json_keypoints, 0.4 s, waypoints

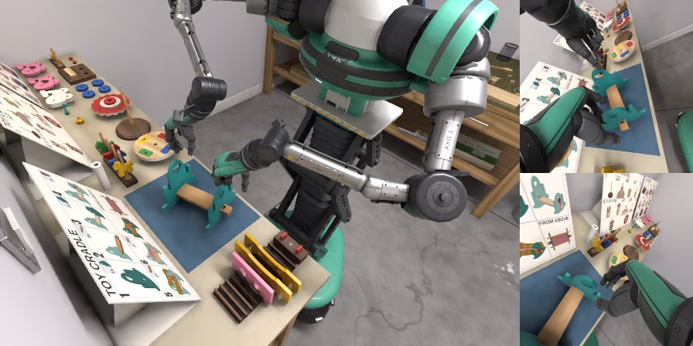R 408 -227 188, 0 11 -99, 33 -94 -10, 24, tips 15 27 125, 24 66 125, 6 66 125, -10 41 66, -21 39 60. L 375 -62 159, -2 -4 -100, -41 91 -2, 46, tips 14 -8 127, 21 -91 128, 5 -48 103, -10 -41 66, -21 -39 60. Base. Camera 721 341 747, -52 -46 -72, -71 71 6
{"right": {"points": [407.9, -239.8, 307.4, 401.0, -205.7, 190.4, 415.7, -247.4, 185.8], "thumb": [15.1, 26.7, 124.8], "index": [24.0, 66.0, 125.4], "middle": [5.7, 66.4, 125.2], "ring": [-9.9, 40.5, 66.0], "little": [-21.1, 38.8, 59.7]}, "left": {"points": [377.9, -58.3, 278.7, 361.9, -32.4, 158.0, 389.0, -92.6, 159.6], "thumb": [14.4, -8.3, 126.7], "index": [20.7, -90.8, 128.2], "middle": [4.9, -48.0, 103.3], "ring": [-9.8, -40.5, 65.9], "little": [-21.1, -38.9, 59.7]}, "base": [0.0, 0.0, 0.000]}

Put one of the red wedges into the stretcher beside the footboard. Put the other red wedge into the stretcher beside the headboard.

{"right": {"points": [408.0, -239.8, 307.3, 401.0, -205.6, 190.3, 415.8, -247.6, 185.7], "thumb": [15.2, 26.7, 124.8], "index": [24.0, 65.9, 125.3], "middle": [5.7, 66.1, 125.7], "ring": [-9.9, 40.6, 66.1], "little": [-20.9, 39.3, 59.0]}, "left": {"points": [378.0, -58.3, 278.7, 356.9, -21.2, 157.7, 394.2, -103.8, 159.8], "thumb": [15.4, 12.7, 122.7], "index": [15.7, -105.8, 123.2], "middle": [5.6, -44.6, 75.4], "ring": [-9.8, -40.6, 65.9], "little": [-20.9, -38.8, 59.7]}, "base": [0.2, -0.2, 0.000]}
